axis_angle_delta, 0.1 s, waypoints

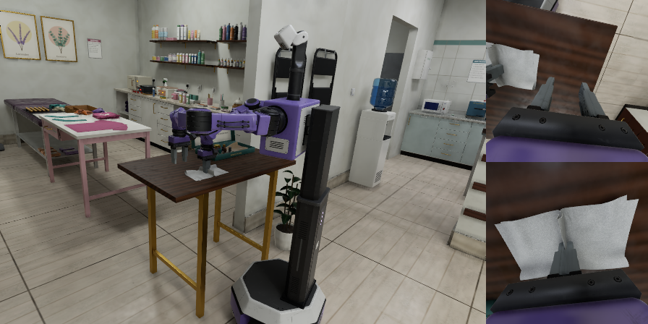R 474 76 15, 0 -1 -100, 28 96 0, 3. L 495 280 123, 0 0 -100, 28 96 0, 49. Base. Camera -396 1362 579, 43 -85 -31, -88 -47 7

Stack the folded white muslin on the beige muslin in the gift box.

right position: 0.0 0.0 1.7; rotation: 0.89 0.41 -0.20 0.4; gripper: 0.0
left position: 0.0 -0.1 0.0; rotation: -0.05 -0.46 0.88 0.2
base: 0.0 0.0 0.0
